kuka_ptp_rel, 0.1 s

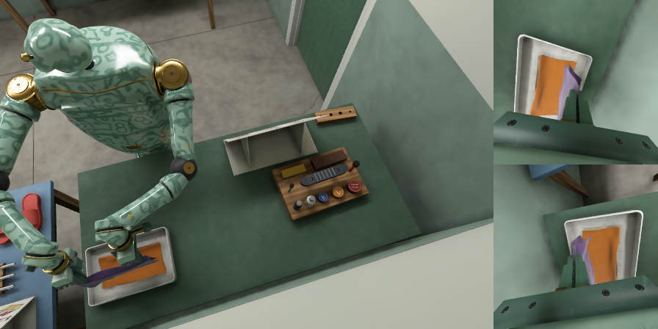R joints 88 24 -86 67 97 -84 -33, 647 -151 987, 32 7 -94, -92 -21 -33, 2. L joints 71 4 -58 68 78 -120 12, 605 41 991, 32 6 -95, 92 21 33, 2. Torso joints 362. Base. Camera 729 406 2000, -39 5 -92, 13 99 0

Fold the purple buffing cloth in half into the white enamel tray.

R: PTP_REL {A1 -0.61, A2 -1.50, A3 0.17, A4 -2.41, A5 -2.79, A6 2.65, A7 -0.47}
R: GRIP(0.0)
L: PTP_REL {A1 0.52, A2 -0.17, A3 -0.33, A4 -2.87, A5 -3.14, A6 4.81, A7 -4.42}
L: GRIP(0.6)
